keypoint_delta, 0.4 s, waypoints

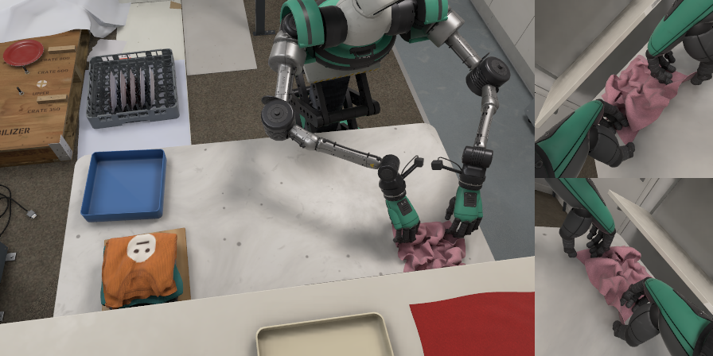R 407 1079 509, 1 100 -1, 53 -2 -85, 31, tips 15 25 123, 21 68 125, 4 73 125, -12 69 122, -28 71 109. L 558 1078 526, 1 100 -1, 9 1 100, 31, tips 15 -26 124, 21 -70 125, 4 -73 125, -13 -69 122, -28 -71 109. Base. Camera 1093, 1 85 53, 100 -2 0

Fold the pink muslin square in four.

R500504499498500502503500495t499499501i500502501m500498501r500501500l500501500 L500503498501501504500501495t500504500i500500501m500503501r500499500l500499500 B500500500
